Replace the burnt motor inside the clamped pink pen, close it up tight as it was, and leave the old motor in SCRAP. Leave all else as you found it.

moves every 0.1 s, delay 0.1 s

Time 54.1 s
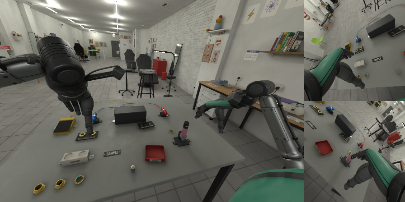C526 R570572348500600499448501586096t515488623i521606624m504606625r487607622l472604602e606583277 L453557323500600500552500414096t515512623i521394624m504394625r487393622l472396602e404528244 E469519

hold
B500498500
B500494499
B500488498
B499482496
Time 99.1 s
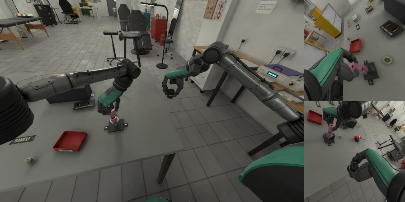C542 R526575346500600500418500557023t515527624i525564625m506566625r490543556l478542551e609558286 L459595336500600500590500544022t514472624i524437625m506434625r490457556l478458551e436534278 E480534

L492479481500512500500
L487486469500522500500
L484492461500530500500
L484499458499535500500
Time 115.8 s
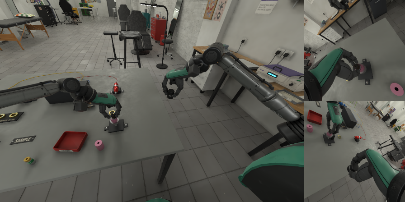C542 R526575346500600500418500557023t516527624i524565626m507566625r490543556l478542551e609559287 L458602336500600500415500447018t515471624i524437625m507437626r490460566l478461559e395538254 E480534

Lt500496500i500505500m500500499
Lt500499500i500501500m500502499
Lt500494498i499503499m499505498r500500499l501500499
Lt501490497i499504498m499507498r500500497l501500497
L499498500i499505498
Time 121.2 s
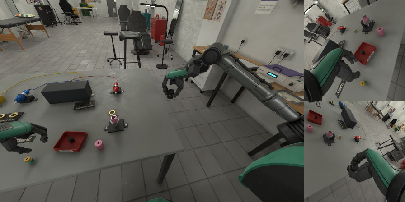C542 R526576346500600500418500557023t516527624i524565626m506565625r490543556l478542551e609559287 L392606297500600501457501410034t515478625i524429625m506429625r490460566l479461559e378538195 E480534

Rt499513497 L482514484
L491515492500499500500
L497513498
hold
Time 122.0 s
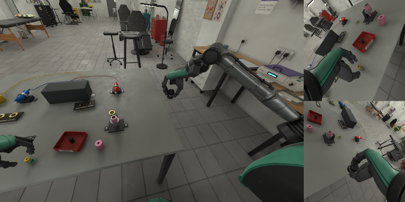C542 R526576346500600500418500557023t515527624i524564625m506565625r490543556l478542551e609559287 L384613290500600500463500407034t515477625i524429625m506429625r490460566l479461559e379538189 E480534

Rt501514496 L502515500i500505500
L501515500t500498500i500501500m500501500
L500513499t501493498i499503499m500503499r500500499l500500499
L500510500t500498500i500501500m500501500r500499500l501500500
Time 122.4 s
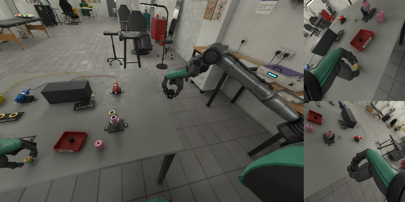C542 R526576346500600500418500557023t515527624i524564625m506565625r490543556l478542551e609559287 L384619290500600500463500407024t515472624i524433625m506433625r490460566l479461559e379539191 E480534

L500505500500498500500t501495499i500503500m500504499r500500499l500500499
L500502500500496500500t500499501i500503501m500504501r500500501l500500501
Lt500497500i500504500m500504500
Li500505500m500504500
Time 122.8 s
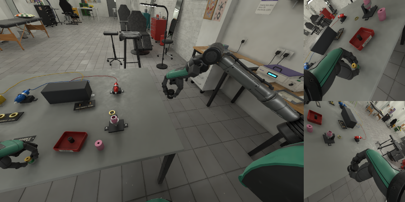C542 R526576346500600500418500557023t515527624i524564625m506565625r490543556l478542551e609559287 L384621290500600500465500406017t515468624i524436625m506437625r490460565l479461559e379539191 E480534

Lt500496500i500506500m500505500
Lt499500500i500501500m500501500
Lt500494498i499502499m500502499r500500499l500500499
Lt501488496i499504498m500504497r500500497l501500497
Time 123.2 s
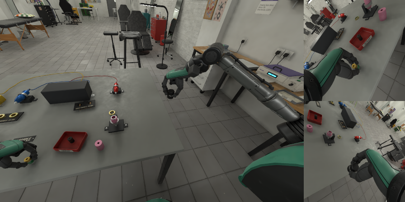C542 R526576346500600500418500557023t515527624i524564625m506565625r490543556l478542551e609559287 L384621290500600500466500406014t515468625i524440626m506439626r490460566l478461560e379539191 E480534

L500498500t502485495i499506497m500506497
Rt502514496 L500490500t501487496r500500497l501499497
L501480500t501487496i499507498m500507497r500500497l501500497
L505468502500502500500r500500497l500500498
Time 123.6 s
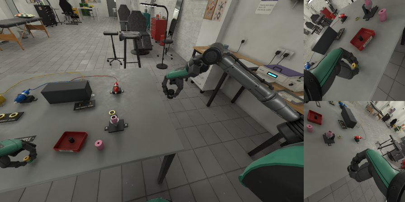C542 R526576346500600500418500557023t515527624i524564625m506565625r490543556l478542551e609559286 L384619290500600500466500406011t515466624i524440625m506439625r490460563l479460556e379539191 E480534

L511459506500505500500r500500497l500500498
L521459514500508500500
L531465521500510500500r500499497l500499498
L540475525500512500500
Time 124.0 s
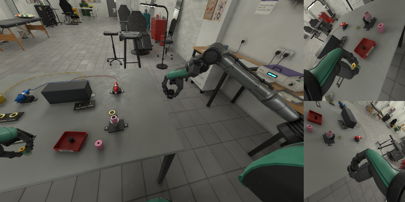C542 R526576346500600500418500557023t516527624i524565625m506565625r490543556l478542551e609559287 L390603294500600500459500409011t515466624i524440625m506440625r490460559l479460554e379538190 E480534

L544482528500513500500e495495536
L547487529500514500500r499499498l500499498e496491540
L547489529500514500500
L547492529500514500500
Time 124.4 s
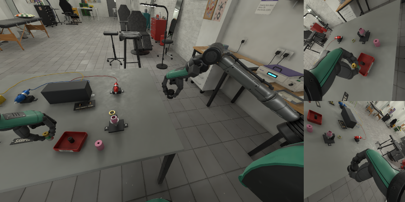C542 R526575346500600500418500557023t516527624i524565625m506565625r490543556l478542551e609559287 L408596305500600500443500418011t515466624i524440625m506440625r490459557l478459552e377535203 E480534

L547492529500515500500r500498499
L547492529500515500500
L547491529500514499500
L547491529501512499500e515495546
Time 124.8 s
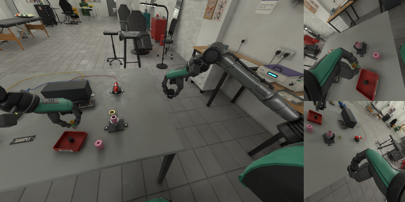C542 R526575346500600500418500557023t516527624i524565625m506565625r490543556l478542551e609559287 L428593317499600500427499432011t515466624i524440625m506440625r490457556l478459551e379533222 E480534

L547492529501512500500e519495546
L547493529501511500500e522497545
L546494528500509500500e525499543
L539499524500506500500e523501535
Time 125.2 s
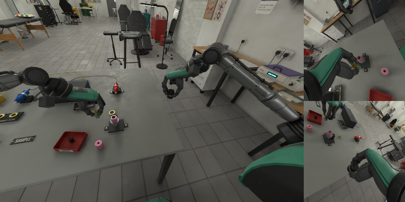C542 R526575346500600500418500557023t516527624i524565625m506565625r490543556l478542551e609559287 L447590329500600500417500445011t515466624i524440625m506440625r490457556l478459551e387532242 E480534

L531502519e520502527
L518509511e512504515
L508511505e505504506
L501509501
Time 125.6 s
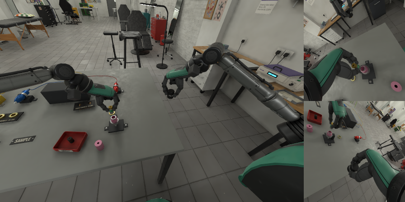C542 R526576346500600500418500557023t516527624i524565625m506565625r490543556l478542551e609559286 L458592336499600499414499448011t515466624i524440625m506440625r490457556l478459551e395533254 E480534

hold
hold
hold
L500507498501500498500
L499514497502500497500
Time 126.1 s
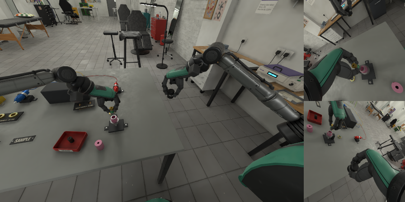C542 R526575346500600500418500557023t516527624i524565625m506565625r490543556l478542551e609559287 L458593336499600500415499448011t515466624i524440625m506440625r490457556l478459551e395533254 E480534

L499515498502500498500
Rt500513497 L500511500
L501509500t502487496
L500509499
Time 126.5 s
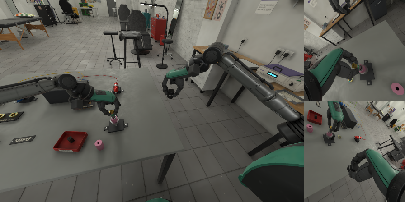C542 R526575346500600500418500557023t516527624i524565625m506565625r490543556l478542551e609559287 L458598336502600502415503448011t515466624i524440625m506440625r490457556l478459551e394537253 E480534

L500509499
L500510500
L500507500
hold
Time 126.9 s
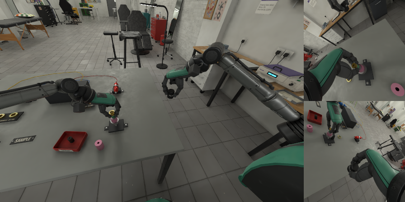C542 R526575346500600500418500557023t515527624i524564625m506565625r490543556l478542551e609559287 L458602336502600502415503448011t516466624i524440625m506440625r490457556l478459551e394539253 E480534

hold
L500500500
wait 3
L500499500
hold
hold
L500500500
Lt501491497i499505498m500504498
L500501500500498500500t500497500i500502500m500501500
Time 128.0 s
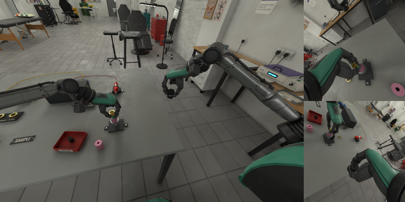C542 R526575346500600500418500557023t515527624i524564625m506565625r490543556l478542551e609559287 L458602336502600502415503448011t516466624i524440625m506440625r490457556l478459551e395539253 E480534

L500502499500496500500t500501500i500499500m500499500
Lt500501500i500498500m500499500
Lt500502500i500498500m500498500
Lt500502500i500497500m500498500
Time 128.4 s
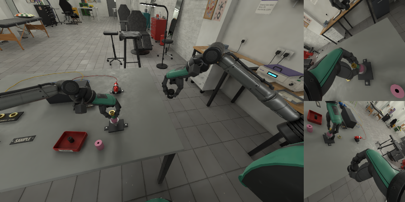C542 R526575346500600500418500557023t515527624i524564625m506565625r490543556l478542551e609559287 L458603336502600502416503445014t516468624i524439626m506438625r490457556l478459551e394538253 E480534

L500498500t500502500m500498500
L500490500t500508500i500492500m500492500r500502504l500500502
L500481499500499500500t500513500i500487500m500487500r500501504l500501503
L498477495500493500500t500513500i499487500m500487500r500502507l501502506
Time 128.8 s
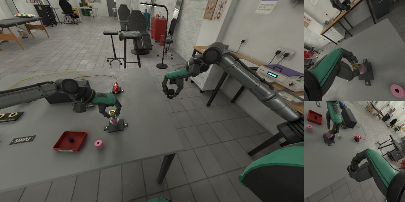C542 R526575346500600500418500557023t515527624i524564625m506565625r490543556l478542551e609559286 L458600336502600502417503445026t515473624i524432626m506432625r490458558l478459552e394538253 E480534

L496480491500485500500t500509500
L493488483499475500500r500500503l500500503e487475480
L491497476499468500500r500500502l500500502e486475476
L491502474499465500500r500500502l500500502e485489475
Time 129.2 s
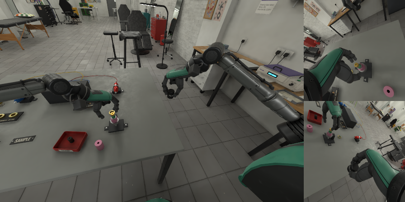C542 R526575346500600500418500557023t515527624i524564625m506565625r490543556l478542551e609559286 L456594331501600502433502426048t515484624i523422626m506422625r490459563l478460557e390531248 E480534

L492504475499463499500
L492505478499461499500r500500502
L492505480499461500500
L491507480499461500500
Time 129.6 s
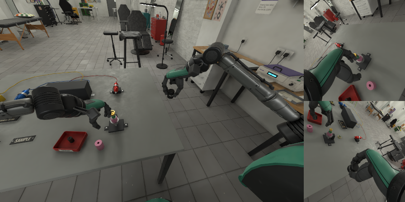C542 R526575346500600500418500557023t515527624i524564625m506565625r490543556l478542551e609559287 L453596321502600502479502402048t515485624i523422626m506422625r490459566l478460559e386529239 E480534

L492509480499460501500
L492513480499460501500e507506515
L492516480499461501500e510506519
L493522483498463501500e512510522
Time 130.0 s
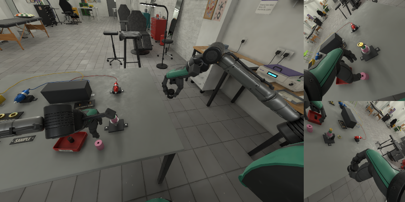C542 R526575346500600500418500557023t515527624i524564625m506565625r490543556l478542551e609559287 L449600312501600502534502406048t515485624i523422626m506422625r490459566l478460559e387531242 E480534

L495527487498467501500e514516523
L497526492498479501500e511514517
L499520496499491500500
L500511499
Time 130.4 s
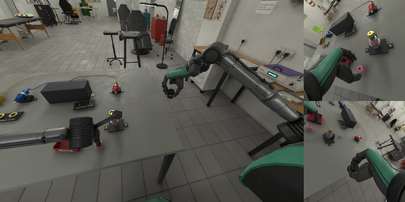C542 R526575346500600500418500557023t515527624i524564625m506565625r490543556l478542551e609559286 L447609308500600501566501424048t515485624i523422626m506422625r490459566l478460559e391537249 E480534

hold
L500500500
L500500500
Rt502514496 L500501500t500498500i500502500m500502500
L499505500t500495500i500505500m500505500
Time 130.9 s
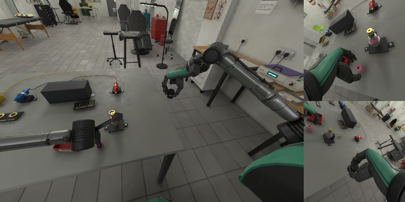C542 R526575346500600500418500557023t515527624i524564625m506565625r490543556l478542551e609559287 L447612308500600500567500426048t515485624i523422626m506422625r490459566l478460559e392538250 E480534

L499511499i500505500
L499516498t500495500i500505500m500505500
L499518498t499500500i500501500m500501500
L500516499t500495499i500503499m500502499r500500499
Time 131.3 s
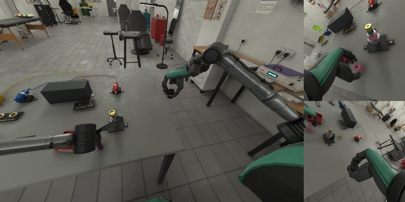C542 R526575346500600500418500557023t516527624i524565625m506565625r490543556l478542551e609559287 L447617307500600500567500426037t516479624i523427626m506428625r490459566l478460559e392540250 E480534

L500512500t500499500i500502500m500501500r500501500
L500506500500498500500t500496500i500505500m500504500
L500502500500497500500t500497500
Rt500513497m500493498 L501500500500497500500t500496500i500505500m500504500
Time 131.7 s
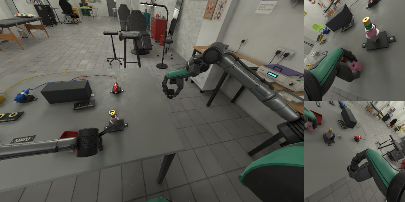C542 R526575346500600500418500557023t516527624i524565625m506565625r490543556l478542551e609559287 L447621307500600500568500427031t515477624i523431625m506430625r490460566l478460559e393543251 E480534

Lt500496500i500505500m500504500
Li500505500m500504500
Lt500502500i500499500m500504500
Li500499500m500504501
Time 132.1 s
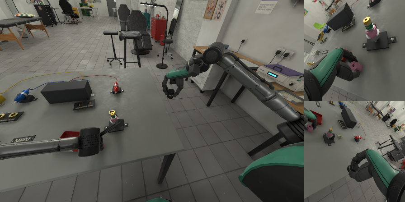C542 R526575346500600500418500557023t515527624i524565625m506566625r490543556l478542551e609559287 L447621307500600500569500428025t515475625i524434626m506435625r490460566l478460559e393543251 E480534

Lt500501500m500505500
L499499500t500494499i500505499m500501499r500499499
L499492500t501489498i500507498m500501498r500500497l501500498
L500483500500499500500e499489500
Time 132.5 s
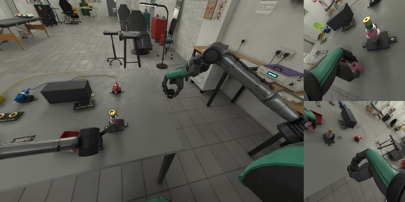C542 R526575346500600500418500557023t515527624i524565625m506566625r490543556l478542551e609559287 L447621307500600500569500428024t515475624i524435626m506438625r490460566l478460559e393543251 E480534

L501470500500492500500t501490498i499506499m500502499r500500497l501500497e502486504
L502460501500484500500t501489498i498507498m500503499r500500497e506486508
L502455504500475500500t501488497i498508498m500504499r500500497l500500498e513487515
L503455508499468501500t502487496i498510497r500500497l500500498e520483522
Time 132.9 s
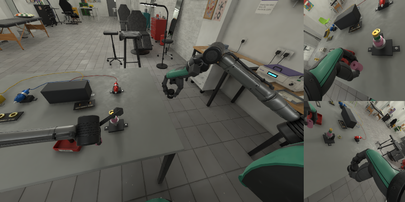C542 R526575346500600500418500557023t515527624i524565625m506566625r490543556l478542551e609559287 L447608308500600501579500439022t515473624i524435626m506438624r490460562l479460556e394539252 E480534

L505459513499464501500t502485496m500505498r500500497l500500498e527475527
L508463518499463500500t502484496i499511497l500499498e534466528
L510471524500463500500r500499498l500499498e541465528
L513478530500464501500r500499498l500499498e547470527
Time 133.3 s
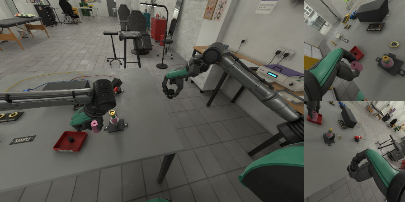C542 R526575346500600500418500557023t515527624i524565625m506566625r490543556l478542551e609559287 L449592313500600500599500485021t515472624i524435626m506438624r490460559l479460553e404529262 E480534

L515487537500464501500e551488527
L517494541500466500500e554506527
L516499538500474500500r499499499l500499499
L513502531500483500500
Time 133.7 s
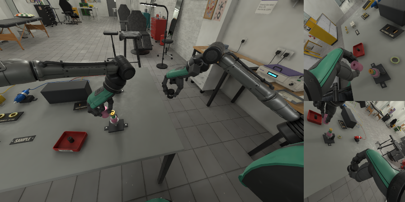C542 R526575346500600500418500557023t515527624i524565625m506566625r490543556l478542551e609559287 L456587328500600500594500534021t515472624i525435626m506439624r490459557l478459552e424523273 E480534

L508506520501491500500e526518509
L503509510t503485496m500504499r500498499e511516504
L500508503
L499503501
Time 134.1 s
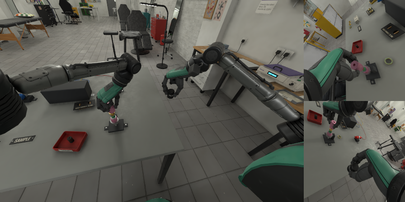C542 R526575346500600500418500557023t515527624i524565625m506566625r490543556l478542551e609559286 L459590336500600500590501545021t515472624i525435626m506438624r490458556l478458551e437530278 E480534

hold
hold
L500506497502500501500
L500512495504500503500e494509500
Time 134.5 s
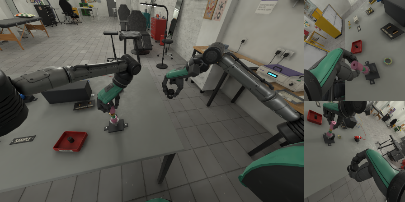C542 R526575346500600500418500557023t515527624i524565625m506566625r490543556l478542551e609559287 L459591336500600500590500544021t515472624i525435626m507439625r490457556l478458551e437531278 E480534

L500518495i497512496
L500518498
L500514500
L501509500
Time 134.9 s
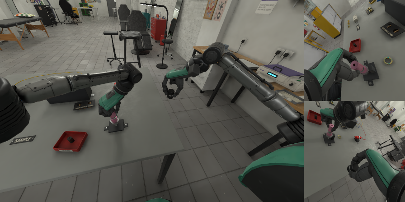C542 R526575346500600500418500557023t515527624i524565625m506566625r490543556l478542551e609559287 L459598335497600504590501544021t515473624i524435625m506439625r490457556l478458551e435535278 E480534

L501507500
L500506499
hold
hold
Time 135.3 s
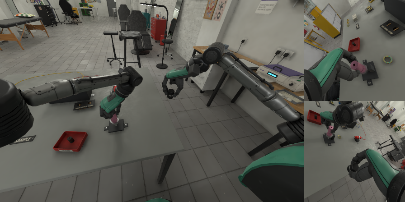C542 R526575346500600500418500557023t515527624i524565625m506566625r490543556l478542551e609559287 L459600335497600504590501544021t516473624i524435625m506439624r490457556l478458551e436536278 E480534

Lt502484495m500502499
hold
L500501500500501500500
L499501501498506498500
L498501502496514497500
L498501502497522498500
L498501502499529499500
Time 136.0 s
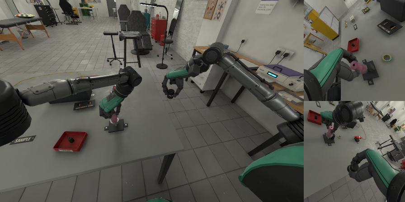C542 R526575346500600500418500557023t515527624i524565625m506566625r490543556l478542551e609559287 L459600335499600501593500536021t515472624i523435625m506439624r490457556l478458551e434536278 E480534

L499501501500537500500
L499501501500544500500
L499501501500551499500e463483484
L499501500500556499500
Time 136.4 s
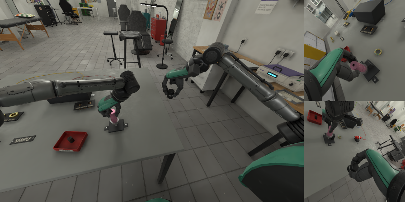C542 R526575346500600500418500557023t515527624i524565625m506566625r490543556l478542551e609559287 L459600335500600500600501496021t515472624i523435625m506438624r490457556l478458551e425532275 E480534

L499501500500558500500e457485475
L500501500500559500500
L500501500500559499500e461492470
L501501499500558499500
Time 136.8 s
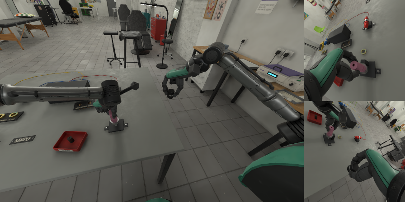C542 R526575346500600500418500557023t515527624i524565625m506566625r490543556l478542551e609559287 L458600335499600500561500420021t515472624i523435625m506438624r490457556l478458551e409526265 E480534

L501501499500555499500
L501502498500552499500e481497480
L501502498500546499500
L501501498500540499500
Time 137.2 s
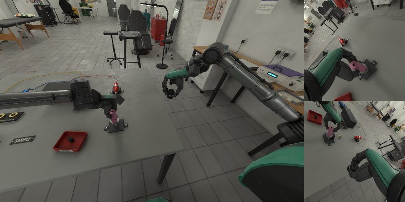C542 R526575346500600500418500557023t515527624i524565625m506566625r490543556l478542551e609559286 L458600336500600500488500401021t515471623i524434625m506437625r490457556l478458551e397525255 E480534

L501501498499537500500
L501501498500537500500
L501501498500538499500e497536501
L501501498499540499500e502547504
